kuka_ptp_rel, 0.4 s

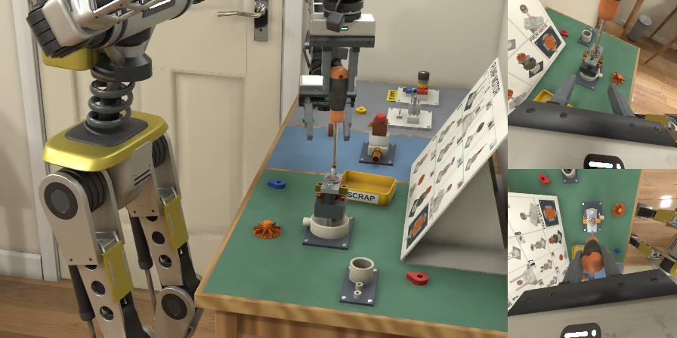R joints 120 7 -116 73 -55 81 121, 486 -13 286, 0 0 -100, -91 -42 0, 32. L joints 91 54 -112 117 -100 19 1, 443 65 155, 34 -71 -61, -90 -43 1, 60. Torso joints 472. Base. Camera 944 -1324 753, -39 82 -42, 90 43 1

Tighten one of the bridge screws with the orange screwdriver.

R: PTP_REL {A1 -1.48, A2 0.15, A3 2.72, A4 -1.15, A5 -2.23, A6 2.40, A7 -25.04}
R: GRIP(22.4)
L: PTP_REL {A1 0.06, A2 -0.01, A3 0.01, A4 -0.02, A5 0.15, A6 0.04, A7 -0.09}
